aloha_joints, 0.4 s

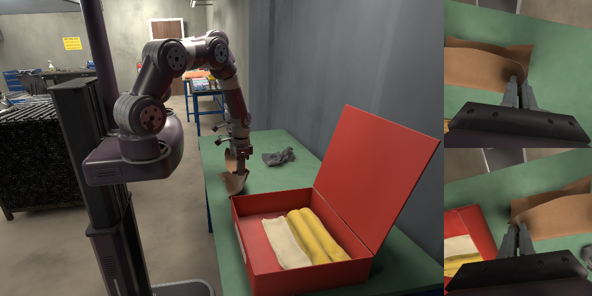R joints -38 37 40 81 1 23 38, 366 55 133, -2 0 -100, 2 100 0, 11. L joints 11 35 33 106 -1 7 -10, 369 249 133, -1 0 -100, 1 100 0, 11. Torso joints 891. Base. Camera 195 -830 631, 10 91 -40, 99 -13 -4
[0.189, 0.605, 0.584, 1.842, -0.021, 0.119, -0.174, 0.12, -0.668, 0.642, 0.697, 1.413, 0.018, 0.401, 0.667, 0.12, 0.891, 0.000, 0.000, 0.000]

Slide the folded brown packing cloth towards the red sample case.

[0.169, 0.759, 0.549, 1.673, -0.010, 0.164, -0.166, 0.07, -0.616, 0.809, 0.647, 1.258, 0.010, 0.435, 0.622, 0.08, 0.891, 0.000, 0.000, 0.000]
